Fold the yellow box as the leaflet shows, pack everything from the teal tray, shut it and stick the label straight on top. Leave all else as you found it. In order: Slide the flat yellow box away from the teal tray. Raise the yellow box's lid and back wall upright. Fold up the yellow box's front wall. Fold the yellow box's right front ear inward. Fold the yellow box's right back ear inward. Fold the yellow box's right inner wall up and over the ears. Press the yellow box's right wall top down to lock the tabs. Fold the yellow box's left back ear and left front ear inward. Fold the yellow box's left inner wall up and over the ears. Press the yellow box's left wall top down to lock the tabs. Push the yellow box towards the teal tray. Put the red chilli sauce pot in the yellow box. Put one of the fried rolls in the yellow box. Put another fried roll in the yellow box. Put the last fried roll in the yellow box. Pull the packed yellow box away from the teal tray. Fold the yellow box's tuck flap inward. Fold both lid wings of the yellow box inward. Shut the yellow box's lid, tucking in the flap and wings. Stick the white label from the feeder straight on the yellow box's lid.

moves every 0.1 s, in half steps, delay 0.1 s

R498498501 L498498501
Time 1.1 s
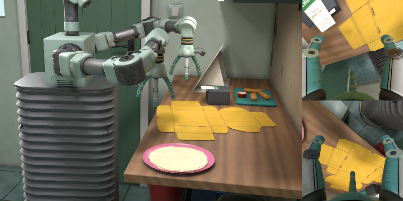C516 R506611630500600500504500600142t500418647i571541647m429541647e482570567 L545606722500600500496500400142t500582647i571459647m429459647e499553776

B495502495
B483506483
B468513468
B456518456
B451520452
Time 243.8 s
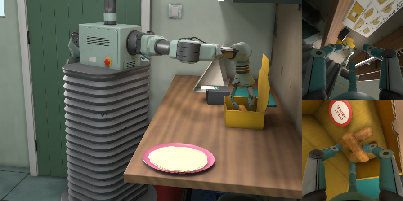C516 R609627667515599494465511593058t500462647i532518647m468519646e538563637 L494608823586514451551465579058t500537646i532481646m468481647e380628844

R450390539e482460496
R427416564e482470496
R409444584e486484496
R399470598e496494499
R397482598e503502501
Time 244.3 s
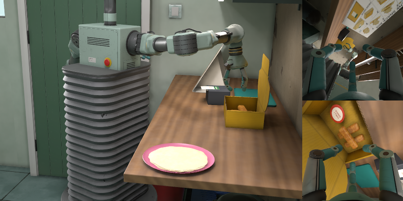C516 R600609675516599494465511593058t500463647i532519647m468518646e534556636 L494608823586514451551465579058t500537646i532481646m468481647e380629844

R408486588e510502505
R424490572e515504507
R450494545e513502506
R473496525e510506503
hold
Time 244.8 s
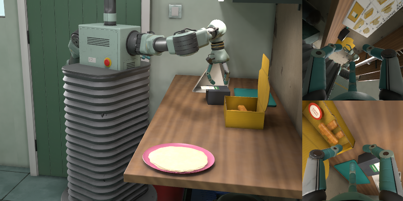C516 R583606691516599494465511593058t500463647i532519647m468518646e535556636 L494608823586514451551465579058t500537646i532481646m468481647e380629844

hold
hold
hold
B499500498
B497499492
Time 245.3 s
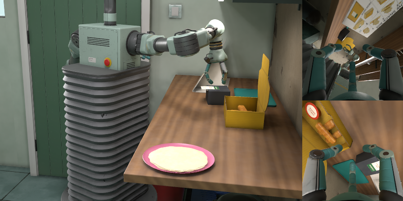C516 R582606692515599494465511593058t500463647i532519647m468518646e536556636 L494608823586514451551465579058t500537646i532481646m468481647e380629844

B493497483
B489495472
B485494463
B482492453
B478491445
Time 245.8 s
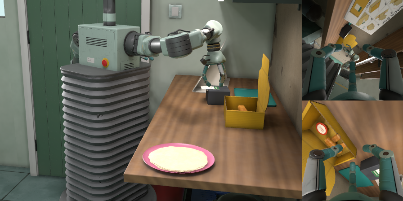C516 R576606676515599493473511596058t500463647i532519647m468518646e527556626 L499608814582514444557465574058t500537646i532481646m468481647e386629844

B475490437
B473490431
B470489425
B468488419
B466488415
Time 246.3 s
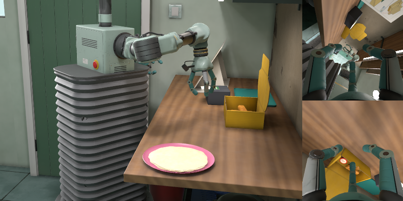C516 R554606634513599490496511599058t500463647i532519647m468518646e496556599 L510608786567514427573465559058t500537646i532481646m468481647e406629842

B465488412
B464487411
B464487410
B465487410
B465488412
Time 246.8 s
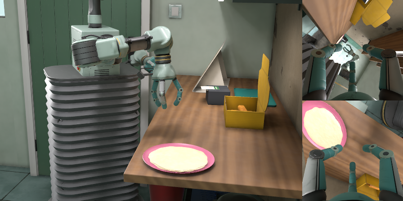C516 R510606589509599487526511596058t500463647i532519647m468518646e446556573 L515608747541514410587465534058t500537646i532481646m468481647e432629832

B466488415
B467488419
B470488423
B472489429
B475491436
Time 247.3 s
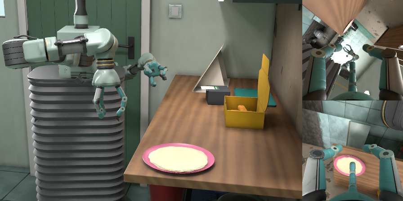C516 R459606561505599485552510585058t500463647i532519647m468518646e392556564 L508607712515514402593464509058t500537646i532481646m468481647e452629816

B478492444
B481493453
B485493462
B489495471
B493497480
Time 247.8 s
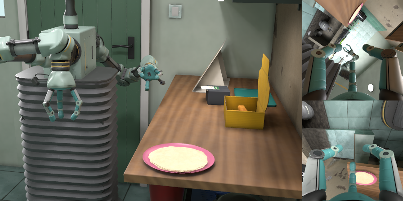C516 R426606552503599484566511575058t500463647i532519647m468518646e357556566 L499607692498514401593464493058t500537646i532481646m468481647e463629803

B496499490
hold
hold
hold
hold
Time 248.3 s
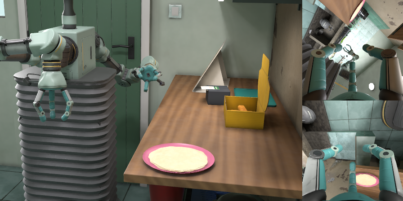C516 R421606551502599484567511573058t500463647i532519647m468518646e350556567 L498608689495514401593465490058t500537646i532481646m468481647e465629800

hold
hold
hold
E501500
E512500
E535500
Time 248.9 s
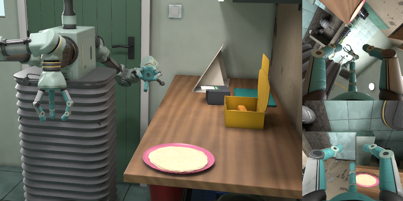C516 R421606551502599484567511573058t500463647i532519647m468518646e350556567 L498608689495514401593465490058t500537646i532481646m468481647e465629800

E568500
E602500
E631500
E652500
E661500
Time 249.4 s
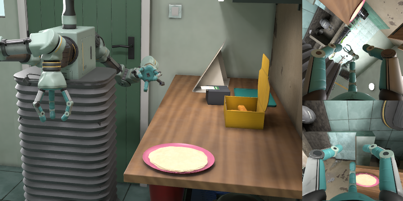C516 R421606551502599484567511573058t500463647i532519647m468518646e350556567 L498608689495514401593465490058t500537646i532481646m468481647e465629800

E659500
E646500
E622500
E589500
hold
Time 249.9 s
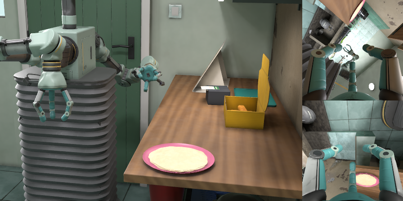C516 R421606551502599484567511573058t500463647i532519647m468518646e350556567 L498608689495514401593465490058t500537646i532481646m468481647e465629800

hold
hold
hold
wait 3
R498494502 L498496502
R498484502e502488500 L498484502e500488500
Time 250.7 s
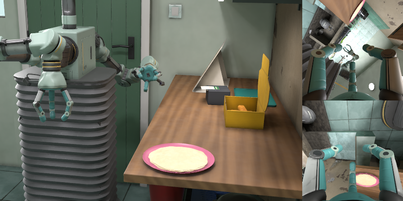C516 R421606551502599484567511573058t500463647i532519647m468518646e350556567 L498608689495514401593465490058t500537646i532481646m468481647e465629800

R498466502e502470500 L498468502e500470500
R498448502e502452500 L498446502e502452500
R498434502e502440500 L498434502e504440499
R498430502e502436500 L498430502e506436499
R498434502e502438500 L498436502e502440500
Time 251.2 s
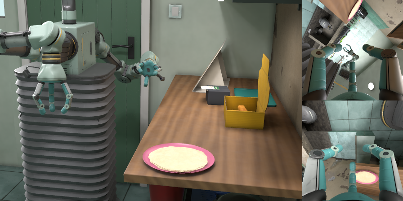C516 R421599551502599484567511573058t500463647i532519647m468518646e350551567 L498600689495514401593464490058t500537646i532481646m468481647e465623800

R498450502e500446498 L498450502e496446499
hold
hold
R498494502
hold
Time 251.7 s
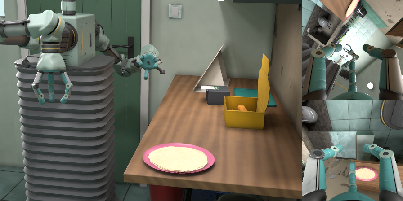C516 R421591551502599484568511573058t500463647i532519647m468518646e350541567 L498593689495514401593465490058t500537646i532481646m468481647e465614800

hold
hold
L517502495508500489500t500502500i501499500m498499500
L538508486518500475500t500504500i503498500m496498500
L569518475532500457500
L592526466542500445500
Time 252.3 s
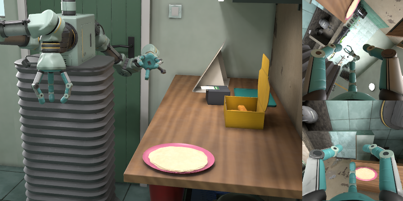C516 R421591551502599484567511573058t500463647i532519647m468518646e350541567 L499593689496517402591461489061t500538646i533480646m467480647e467613800

L607530461549498436500m499500500
L613532460554498431500
L615532458556498429500
L615532460556498427500
L615534458556498427500
